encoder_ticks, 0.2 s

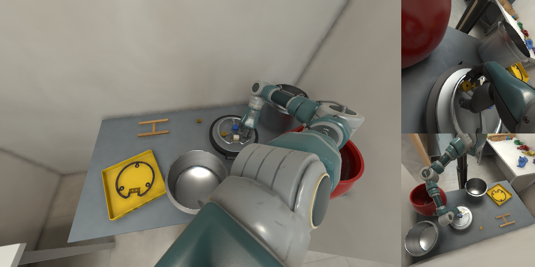R joints -37 66 25 73 100 -97 -138, 208 -543 99, 1 0 -100, -31 95 0, 38, tips 15 21 124, 25 75 126, 6 73 125, -10 40 66, -22 39 60. Torso joints 774. Base. Head -48 56. Camera 98 -59 734, 37 -41 -83, -74 -67 0
1627,2796,2327,2878,3189,939,474,38,15,21,124,25,75,126,6,73,125,-10,40,66,-22,39,60,774,0,0,2048,1502,2685

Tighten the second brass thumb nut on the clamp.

1672,2848,2224,2901,3134,908,313,35,15,21,124,24,71,125,6,72,125,-10,40,66,-21,39,60,774,0,0,2048,1502,2685
